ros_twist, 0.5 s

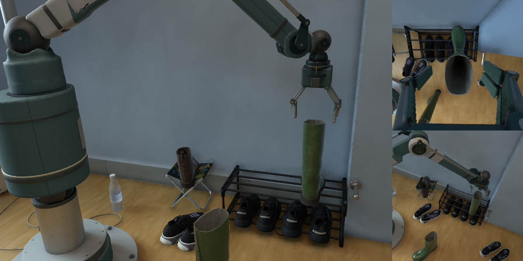R 1039 -230 578, 5 7 -100, 70 -72 -1, 140. Camera 133 -1258 1002, 33 88 -33, 93 -37 -6

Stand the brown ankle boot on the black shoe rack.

twist: {linear: {x: -0.146, y: 0.164, z: -0.005}, angular: {x: -0.04, y: 0.20, z: 0.28}}
gripper: {position: 0.133}
